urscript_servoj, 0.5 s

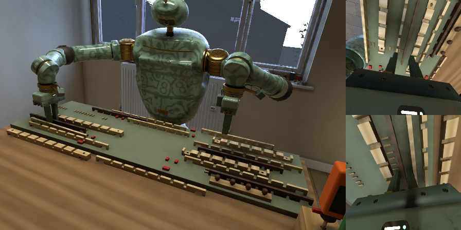R joints 96 52 -82 90 -132 109 -88, 576 -319 817, 0 0 -100, 100 0 0, 19. L joints 79 67 -47 112 142 -143 7, 480 365 904, 0 0 -100, 100 0 0, 30. Torso joints 187. Base. Camera 1196 416 1231, -87 -30 -39, -36 93 8
servoj([1.6674, 0.9117, -1.4275, 1.5724, -2.2989, 1.9111, -1.5311]) # right
rq_move(211) # right
servoj([1.3766, 1.1616, -0.8263, 1.9517, 2.4848, -2.4888, 0.1178]) # left
rq_move(185) # left
set_torso([0.187])
set_base([0.000, 0.000, 0.0000])

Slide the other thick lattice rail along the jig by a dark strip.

servoj([1.7122, 0.8649, -1.3928, 1.7405, -2.3289, 2.0388, -1.3954]) # right
rq_move(172) # right
servoj([1.3754, 1.1609, -0.8261, 1.9510, 2.4834, -2.4885, 0.1173]) # left
set_base([0.000, 0.000, 0.0002])
